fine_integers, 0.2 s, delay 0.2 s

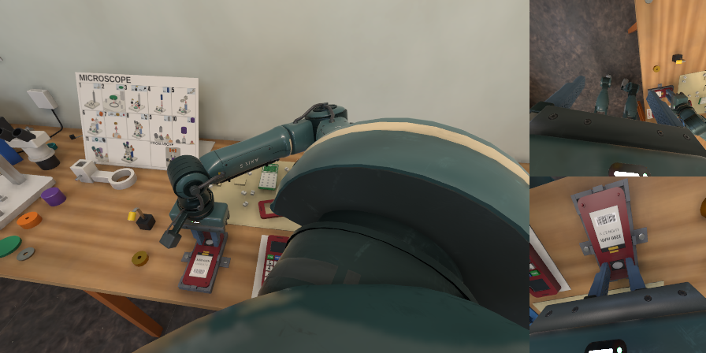R 343 -232 812, 0 0 -100, 90 43 0, 29. L 471 96 1120, 0 0 -100, 0 -100 0, 110. Base. Head -57 43. Camera 74 -69 1286, 40 -61 -68, -84 -55 0
34252,-23233,81233,-16700,-26592,-58,2901,47098,9629,111982,-31413,-8,-5,11000,0,0,0,-9935,7512

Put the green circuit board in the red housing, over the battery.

34306,-25918,83033,-16692,-26587,-64,2901,47101,9632,111979,-31411,-11,-5,11000,-6,20,-1,-9920,7500
